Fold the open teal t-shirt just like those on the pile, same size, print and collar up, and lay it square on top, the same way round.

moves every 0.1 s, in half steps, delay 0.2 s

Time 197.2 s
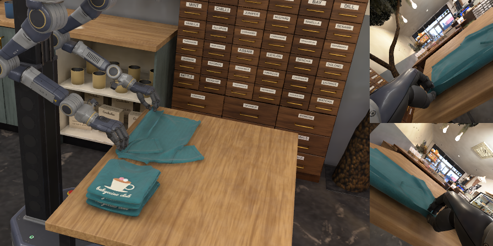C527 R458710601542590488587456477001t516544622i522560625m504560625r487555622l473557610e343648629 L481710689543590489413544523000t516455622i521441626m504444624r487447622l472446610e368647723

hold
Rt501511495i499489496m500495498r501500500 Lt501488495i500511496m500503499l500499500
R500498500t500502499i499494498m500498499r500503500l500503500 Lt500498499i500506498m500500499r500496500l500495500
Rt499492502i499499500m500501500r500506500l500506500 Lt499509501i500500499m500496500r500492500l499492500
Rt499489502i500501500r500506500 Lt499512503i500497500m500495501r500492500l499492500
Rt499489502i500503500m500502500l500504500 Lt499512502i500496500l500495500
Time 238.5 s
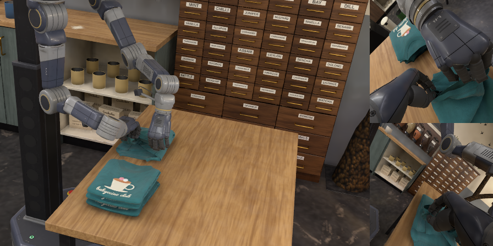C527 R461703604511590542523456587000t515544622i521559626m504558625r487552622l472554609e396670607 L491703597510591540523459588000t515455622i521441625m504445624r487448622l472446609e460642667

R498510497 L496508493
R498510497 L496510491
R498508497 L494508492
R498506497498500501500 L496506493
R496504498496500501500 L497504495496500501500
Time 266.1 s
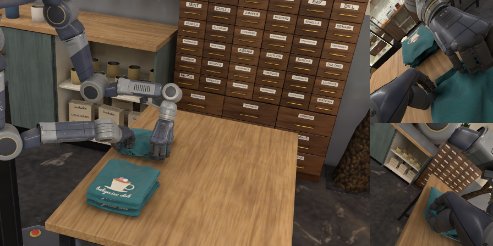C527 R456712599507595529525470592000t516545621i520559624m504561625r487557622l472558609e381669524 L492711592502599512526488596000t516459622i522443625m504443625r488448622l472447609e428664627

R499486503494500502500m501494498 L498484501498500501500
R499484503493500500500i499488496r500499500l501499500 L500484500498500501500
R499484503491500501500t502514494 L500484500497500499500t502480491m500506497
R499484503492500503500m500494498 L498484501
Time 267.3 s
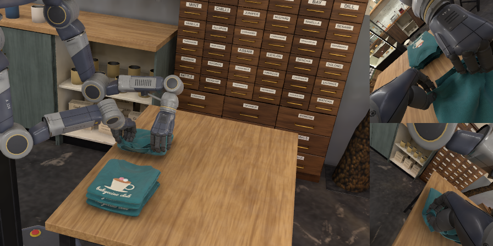C527 R456705600503599516526484595000t516545621i521558625m504557625r488553622l472555609e388668524 L492704593501600508526492596000t516458622i522443625m504444625r488449622l472447609e429664628

Rm501494498
Rt502517493l500499500
Rt502517492i499486495m500494497
R498496501499500498500 L499496498
R498490501498500497500m500493497r500499500 L497492499499498498500
R498484501t501518492i498485494 L498486501
R498482504497498499500 L498480501499500498500
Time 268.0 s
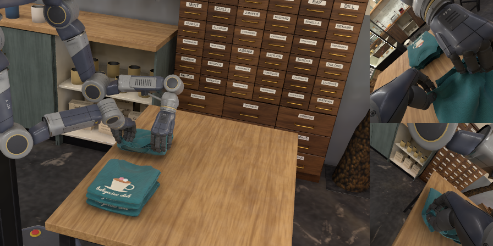C527 R456704600504599515526484595000t517545622i522558626m504556625r488552622l472554609e388668524 L492703592501600508526492596000t516458622i522443625m504444625r488449622l472447609e429664628

R498476504l500499500 L498476501
R499472503496500501500 L499474503498500501500
R501468504 L499470503
R499464506497500502500 L499464503
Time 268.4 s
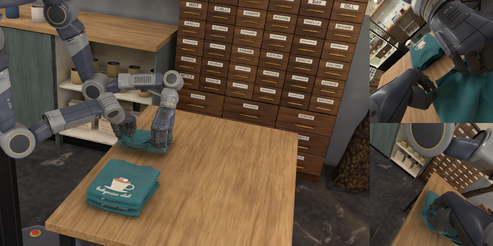C527 R457700601504599513525486596000t516545622i520558626m503556625r488551622l472553609e390667524 L492699593502600507526493596000t516458622i522443625m504444625r488449622l472447609e429664628

R499462506496500501500 L498462504498500501500
R499460506496500501500 L498460504
R499456506496500501500 L499458503497500499500
R501454504497500502500 L499458503
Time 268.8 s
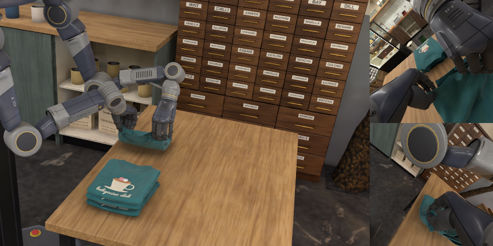C527 R457692602503599510525490596000t516545622i520558626m503556625r488551622l472553609e394666524 L492691594501600505525494597000t516458622i522443625m504444625r488449622l472447609e431663628

R501454504497500502500 L499456503498500501500
R499454503496500501500 L499454503497500502500
R499454503496500501500 L498456501
R497456502496500501500 L498458501498500501500
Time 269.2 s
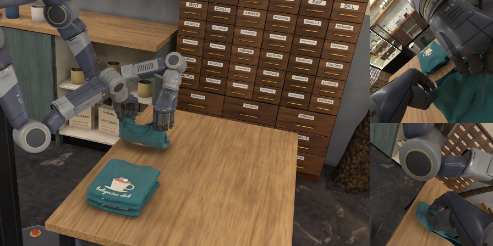C527 R457682603502600507525493596000t516545622i520558626m503556625r488551622l472553609e401663525 L493681595501600503525496597000t516458622i522443625m504444625r488449622l472447609e434661628

R496460501 L499460498496500501500e520488508
R497462499498500501500 L498462497e519488521
R499466498497500502500 L497466499498500501500e519488526
R497470499 L499470498e517488522
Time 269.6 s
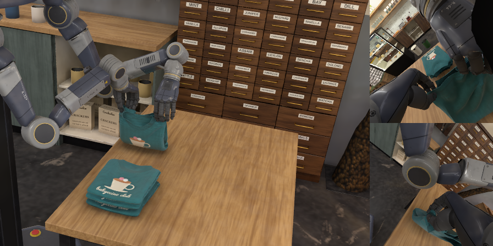C527 R457673604502600504525496597000t516545622i520558626m503556625r488551622l472553609e407660526 L493672594501600501525499597000t516458622i522443625m504444625r488449622l472447609e438659629

R497472499498500501500 L498472497498500501500e515488519
R498476497 L497476495e513490516
R498480497497500499500 L498480497497500499500e511492512
R496484498 L498484497e507494507
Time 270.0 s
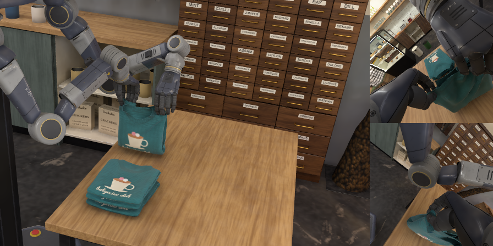C527 R457666604501600502526498597000t516545622i520558626m503556625r488551622l472553609e411657527 L493666594500600500525500597000t516458622i522443625m504444625r488449622l472447609e442656634

R497488499 L496488498e507494503
L496492498
hold
hold
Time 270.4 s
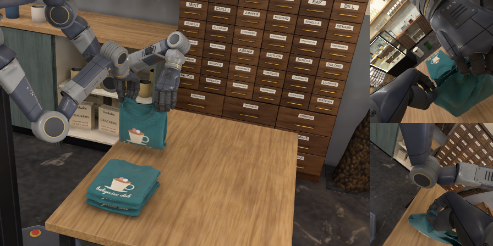C527 R457663603501600501526499597000t516545622i520558626m503556625r488551622l472553609e413656528 L493663594500600499526501597000t516458622i522443625m504444625r488449622l472447609e443655636

hold
hold
hold
hold
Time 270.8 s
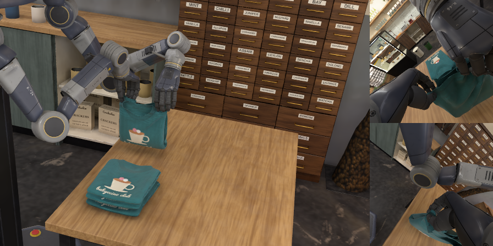C527 R457663603501600501526499597000t516545622i520558626m503556625r488551622l472553609e413656528 L493663594500600499526501597000t516458622i522443625m504444625r488449622l472447609e443655636

hold
hold
hold
hold
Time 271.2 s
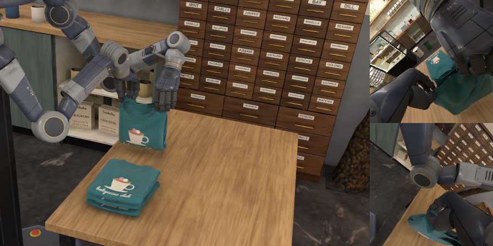C527 R457663603501600501526499597000t516545622i520558626m503556625r488551622l472553609e413656528 L493663594500600499526501597000t516458622i522443625m504444625r488449622l472447609e443655636

hold
hold
hold
hold
